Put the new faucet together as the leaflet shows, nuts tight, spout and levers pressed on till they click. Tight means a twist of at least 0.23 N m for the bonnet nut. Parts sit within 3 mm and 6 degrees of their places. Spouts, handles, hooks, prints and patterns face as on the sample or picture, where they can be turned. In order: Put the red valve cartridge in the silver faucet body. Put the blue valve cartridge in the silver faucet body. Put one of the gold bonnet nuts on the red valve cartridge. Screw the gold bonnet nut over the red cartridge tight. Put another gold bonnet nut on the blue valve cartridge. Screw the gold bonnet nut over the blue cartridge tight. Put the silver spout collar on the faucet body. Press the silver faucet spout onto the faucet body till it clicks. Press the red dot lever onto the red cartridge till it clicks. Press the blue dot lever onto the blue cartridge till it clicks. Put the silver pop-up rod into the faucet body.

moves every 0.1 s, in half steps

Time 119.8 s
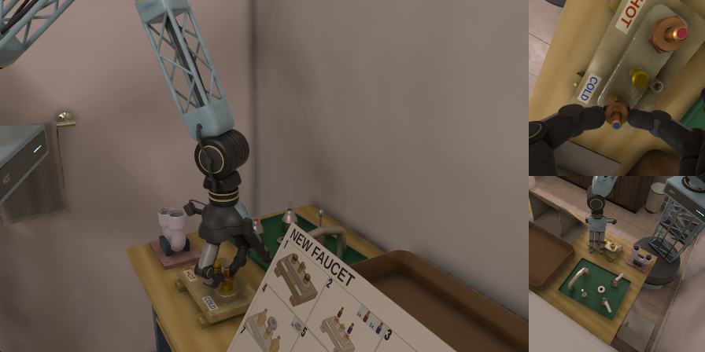C521 R479645470500600500565500576024t500475657i530607669m500522659r470611668e429473490

R500502498500618500500i500493504m500490496r500501499
R500502498498616500500t500506498i500493504m500489496r500498501
R500502500498614502500t500506497i500493503m500488495r500496502
R498502500500612500500i500494503r500494504
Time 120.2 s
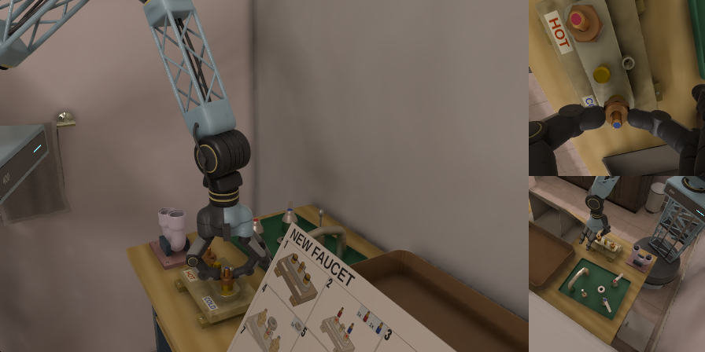C521 R479645469500600500599500514024t500475658i530600674m500522660r470609669e431476503

R498502500500610500500r500493504e507520560
R498502498500606500500i500497502r500493504
R498502500498586502500
R498502500500546500500i500498501r500496502
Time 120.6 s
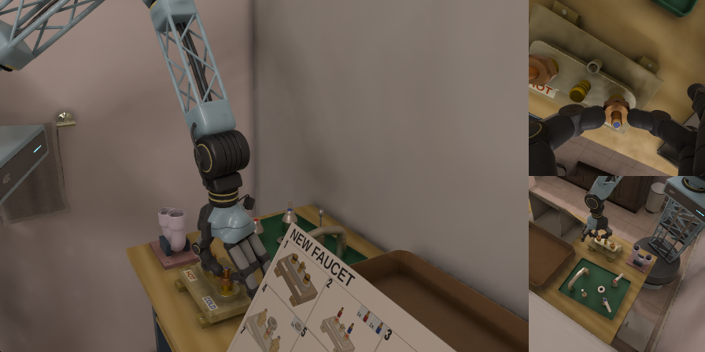C521 R479645469500600500583500444024t500475658i530596676m500522660r470602673e432480514

R500502500500514500500r500496502
hold
Rr500497501
Rt500504498m500493497r500499500
R498500500t500501500m500499500r500501499
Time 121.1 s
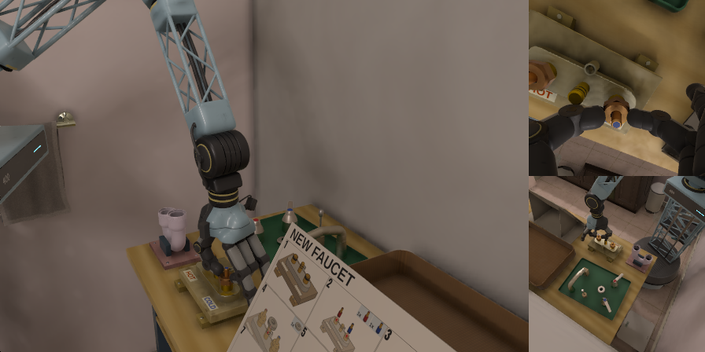C521 R479645469500600500579500438024t500475658i530595676m500522660r470597675e432480515

R498500500500478500500t500499500m500501500r500503499
R498502500500440500500
R500502500500406500500t500498500m500501500r500501500e496486458
R500502500500392500500t500498500m500501500
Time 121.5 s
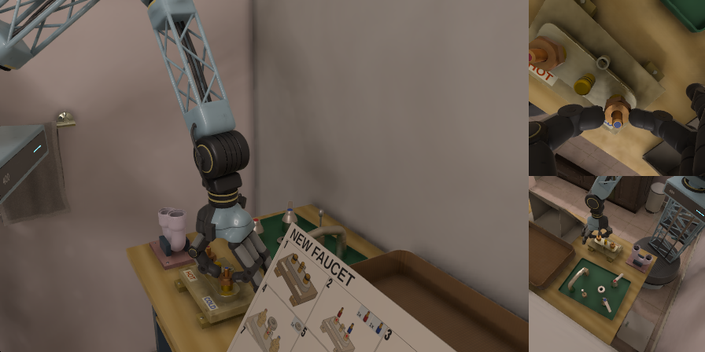C521 R479645469500600500596500471027t500474658i530595676m500524660r470600674e431478509

R500500502500388500500t500494500m500504499
R500500500500386500500i500515492m500505500r500512493
R500500500500384500500t500497500i500520489m500505500r500515490
R500498500502384500500i500523485m500502500r500515490e491486441
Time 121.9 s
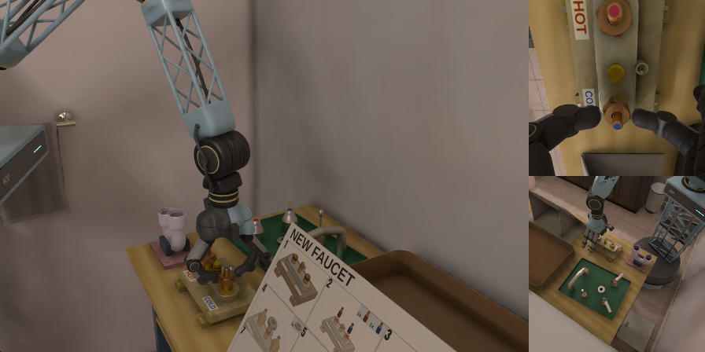C521 R479645469500600499586501550036t500469657i530606671m500529660r470609669e430475497

R500498500502384500500i500516489r500513490
R500500498500384500500i500511491m500499500r500511492
R500500498500394498500i500506495
R500498500502436500500i500503497r500504496
